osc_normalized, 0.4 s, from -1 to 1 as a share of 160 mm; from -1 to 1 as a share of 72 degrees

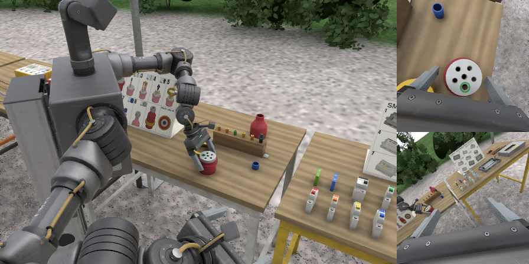R 279 -586 1196, 81 41 -42, 33 -91 -25, 110. L 446 15 911, 32 -35 -88, -75 -67 0, 106. Base. Camera 67 -942 1684, 29 80 -53, 94 -34 0

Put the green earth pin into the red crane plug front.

[0.000, 0.000, 0.000, 0.000, 0.000, 0.000, -1.00, 0.006, 0.002, 0.174, 0.000, 0.000, 0.000, -0.93, 0.000, 0.000, 0.000]
